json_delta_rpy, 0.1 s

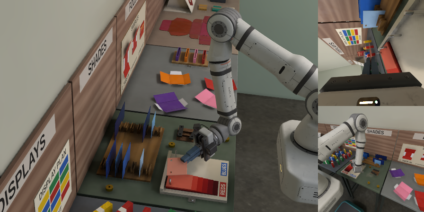R 481 64 90, 62 74 -27, -17 -21 -96, 2. Base. Camera 413 1366 1067, 11 -85 -51, -99 -16 5

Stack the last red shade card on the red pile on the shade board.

{"arm": {"position": {"x": -1.1, "y": 1.8, "z": -4.3}, "rotation": {"roll": 1.2, "pitch": 1.7, "yaw": -2.1}, "grip": 0.00}}
